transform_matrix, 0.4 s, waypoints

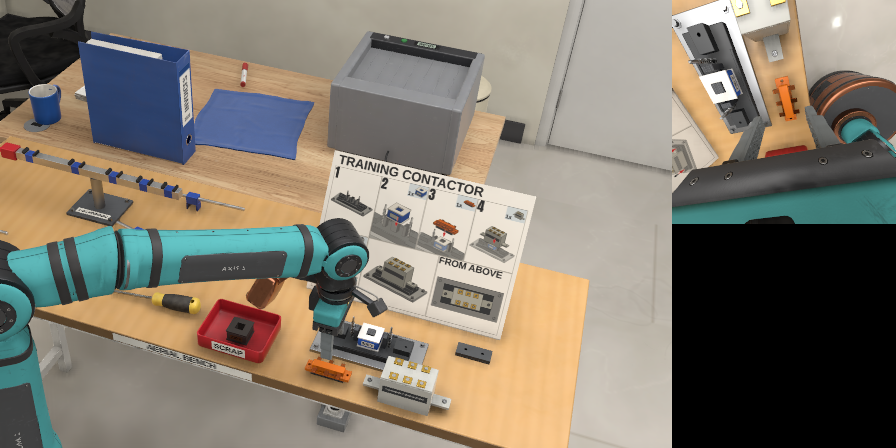R 457 -387 96, 0 0 -100, -99 -11 0, 58. Camera -531 -771 1230, 72 29 -63, 41 -91 6
matrix: 0.107 -0.994 0.004 0.457 -0.994 -0.107 -0.002 -0.387 0.002 -0.004 -1.000 0.096; gripper: 0.058

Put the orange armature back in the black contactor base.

matrix: 0.106 -0.994 0.001 0.452 -0.994 -0.106 -0.001 -0.385 0.001 -0.001 -1.000 0.021
